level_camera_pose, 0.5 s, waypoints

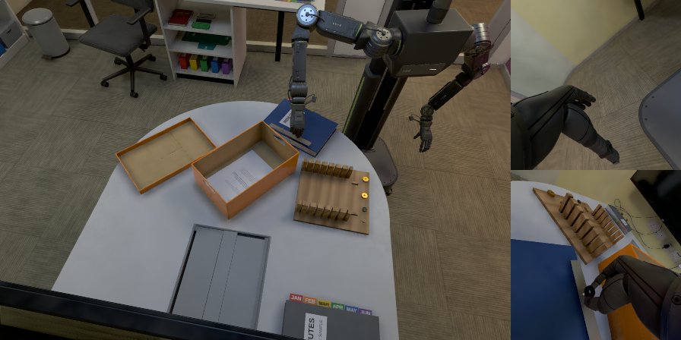R 209 1085 955, -5 100 -1, 6 -1 -100, 8, tips 12 23 104, 13 51 105, 6 37 60, -8 34 53, -18 33 48. L 970 1412 1174, 0 100 0, -9 0 100, 81, tips 13 10 103, 18 -89 104, 3 -90 105, -11 -90 102, -24 -88 86. Base. Camera 1914, 1 82 57, 100 -1 0
R552771489495600499506499400008t500500500i500500500m500500500r500500500l500500500 L743853544500600500491500600081t500500500i500500500m500500500r500500500l500500500 B500500500

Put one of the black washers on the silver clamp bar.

R552772488495600499506500400000t500503499i500497499l500500501
